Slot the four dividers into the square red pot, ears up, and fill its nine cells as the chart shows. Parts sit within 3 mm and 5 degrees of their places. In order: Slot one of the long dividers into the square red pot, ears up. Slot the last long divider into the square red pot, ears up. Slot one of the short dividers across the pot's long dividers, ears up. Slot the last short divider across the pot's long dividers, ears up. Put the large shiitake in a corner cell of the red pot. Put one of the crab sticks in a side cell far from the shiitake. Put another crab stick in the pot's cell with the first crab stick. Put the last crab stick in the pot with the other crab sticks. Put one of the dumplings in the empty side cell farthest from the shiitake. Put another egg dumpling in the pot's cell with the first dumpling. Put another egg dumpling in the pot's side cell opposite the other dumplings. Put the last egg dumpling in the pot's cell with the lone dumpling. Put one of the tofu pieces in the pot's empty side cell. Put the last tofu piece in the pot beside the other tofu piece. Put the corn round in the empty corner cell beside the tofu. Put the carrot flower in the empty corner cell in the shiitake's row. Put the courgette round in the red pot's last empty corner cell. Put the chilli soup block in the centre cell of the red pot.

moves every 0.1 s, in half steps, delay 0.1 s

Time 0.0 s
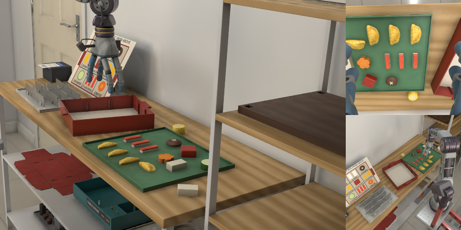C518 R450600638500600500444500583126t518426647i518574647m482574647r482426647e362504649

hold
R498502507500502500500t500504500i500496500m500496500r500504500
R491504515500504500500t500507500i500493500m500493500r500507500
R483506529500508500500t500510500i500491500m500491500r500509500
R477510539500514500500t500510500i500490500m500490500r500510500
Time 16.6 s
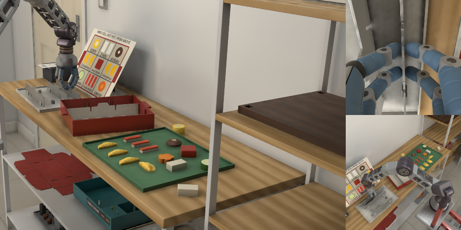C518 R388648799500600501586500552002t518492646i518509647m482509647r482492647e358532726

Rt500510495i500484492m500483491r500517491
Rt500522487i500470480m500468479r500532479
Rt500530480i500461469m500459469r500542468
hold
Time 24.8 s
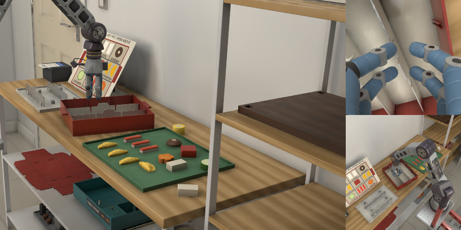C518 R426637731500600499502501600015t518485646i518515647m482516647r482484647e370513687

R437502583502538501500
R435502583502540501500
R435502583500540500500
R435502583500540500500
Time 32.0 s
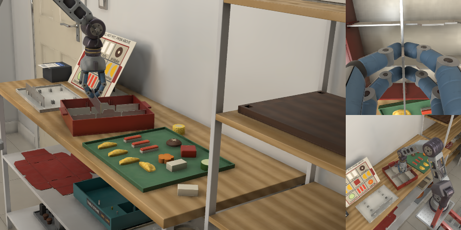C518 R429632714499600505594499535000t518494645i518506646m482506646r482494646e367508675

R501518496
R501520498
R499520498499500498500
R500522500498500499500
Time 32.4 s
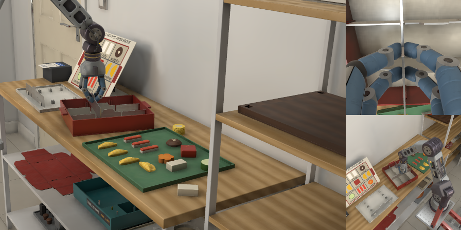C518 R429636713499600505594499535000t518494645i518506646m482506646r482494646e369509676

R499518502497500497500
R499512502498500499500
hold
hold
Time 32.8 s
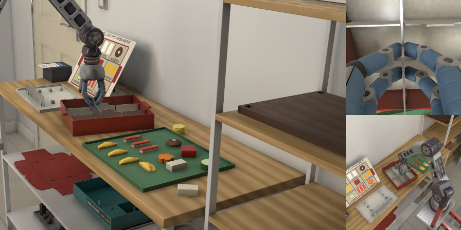C518 R429639713500600504594498535000t518494645i518506646m482506646r482494646e370510677

R500482500
R500466500
R500454500
R500460500
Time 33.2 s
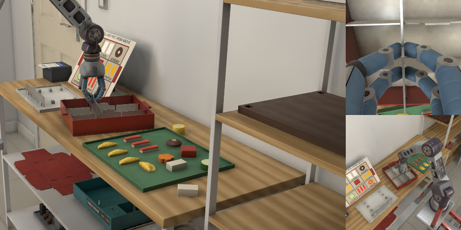C518 R429633714500600504594498535000t518494645i518506646m482506646r482494646e367508676

R500474500
hold
hold
hold
R501502502
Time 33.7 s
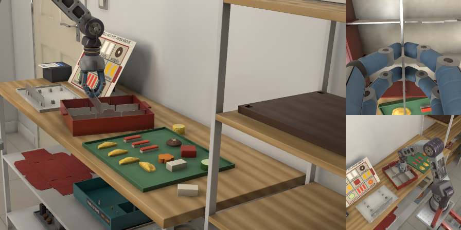C518 R429630714500600504594498535000t518494645i518506646m482506646r482494646e365507675

R499504504502500501500
hold
hold
hold
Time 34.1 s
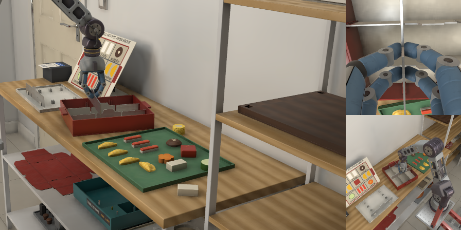C518 R429631714500600505594499535000t518494645i518506646m482506646r482494646e366508675

R501508498
R501514496
R501520496498502501500
R501518496
R501520498
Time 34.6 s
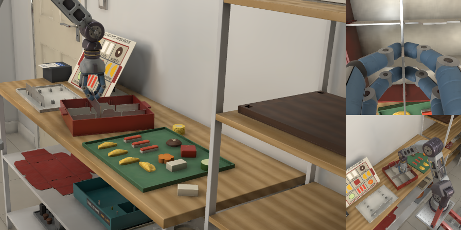C518 R429633713500600504594499535000t518494645i518506646m482506646r482494646e367508676

R499518498
R501518502498500499500
R501516502495500497500
R499512502i500460470m500460468r500540470
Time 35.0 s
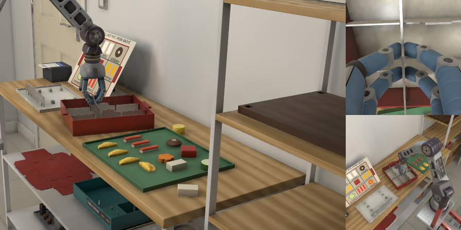C518 R429637713500600503594499535000t518494645i518506646m482506646r482494646e369510677

R498504501
hold
hold
R500510500
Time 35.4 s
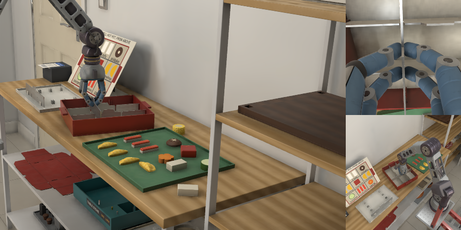C518 R429639713501600502594499535000t518494645i518506646m482506646r482494646e370510678

R501522502498500499500
R501534502
R498536501
R499534498
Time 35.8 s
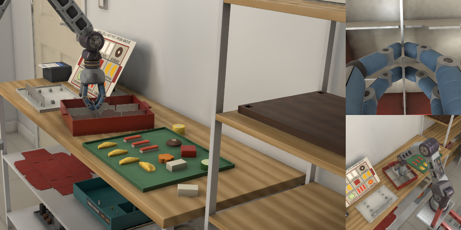C518 R429645714501600501594499535000t518494645i518506646m482506646r482494646e373512680

R500528500
R500516500
hold
hold
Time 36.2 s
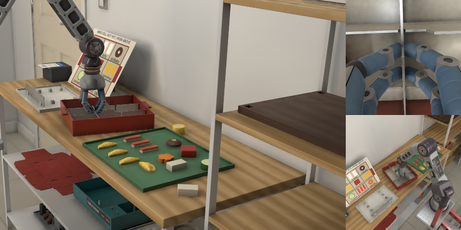C518 R429648714501600501594498535000t518494645i518506646m482506646r482494646e375514682

R500504500t500521487i500468480m500467478r500532479
Rt500508496i500488494m500488494r500512494
Rt500499500i500500501m500500501r500500501
Ri500501500m500501500r500500499
Rr500500499
R498504499t500500499i500500499m500500499r500500499
Rt500498500i500502499m500502499r500498500
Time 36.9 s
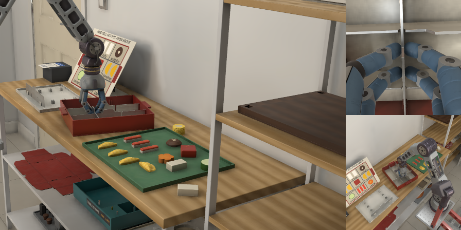C518 R429649714501600501594498535001t518492646i518508647m482508647r482492646e375514682

Rt500493500i500507499m500507499r500493500
Rt500492501i500508500m500508500
Rt500495501i500506501m500506501
R501496502t500499501i500502501m500502501r500498501
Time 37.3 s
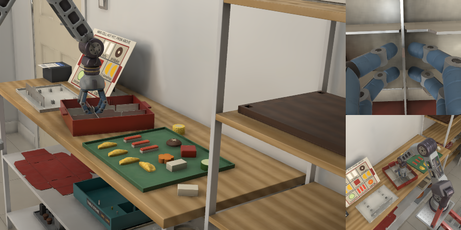C518 R429649713501600501594499535014t518484646i518515646m482515646r482486646e376514682

R501474502
R497452503500498500500
R478446518
R455458541498496501500
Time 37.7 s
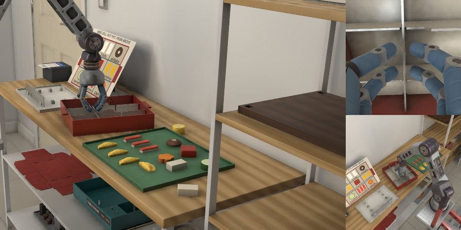C518 R428643714502600501594498535015t518484647i518516647m482516647r482484647e373512680

R431476561498496501500
R420492572500494500500
R415500578501494502500
R415502578501494502500
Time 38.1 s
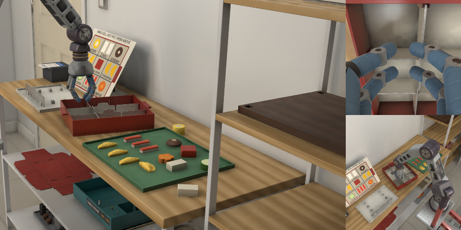C518 R412638729502600500592499539015t518484647i518516647m482516647r482485647e362508684

R414502576501494502500
R414500576500494500500
R413500578501494502500
R413500578501494502500
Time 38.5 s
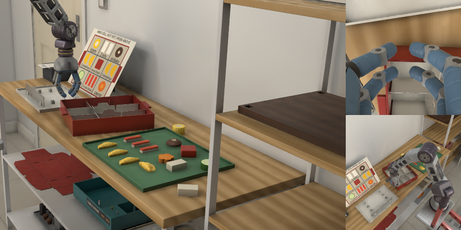C518 R395638744501600499590499543015t518484647i518516647m482516647r482485647e355509691

R414500576501494502500
R414500576502494501500
R415500578502494501500
R415500578501494502500
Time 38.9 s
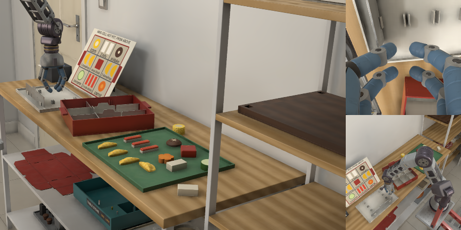C518 R377638760501600500589499546015t518484647i518516647m482516647r482485647e348510698

R415500578501494502500
R416500575501494502500
R429500562501494502500
R446502547
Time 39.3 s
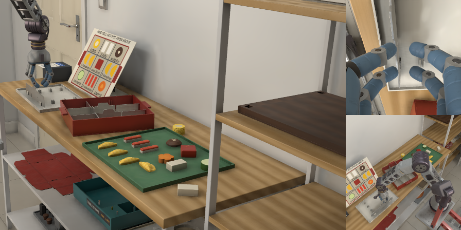C518 R362638773500600499587500550015t518484647i518516647m482516647r482485647e343512704

R466500529500498500500
R478500520500498500500
hold
R497500503
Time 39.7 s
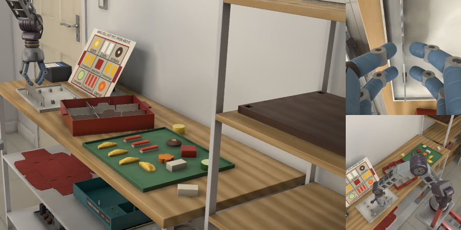C518 R356639779500600499586500551015t518484647i518516647m482516647r482485647e340514709

hold
hold
R502520499
R502538499502500501500
R502548499
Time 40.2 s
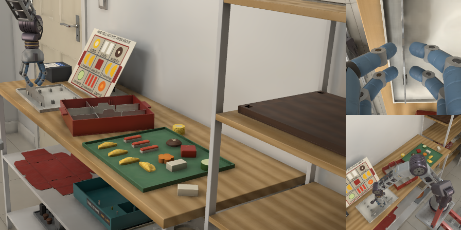C518 R356642779500600500586500551015t518484647i518516647m482516647r482485647e341516711

R499540498
R500526500
hold
hold
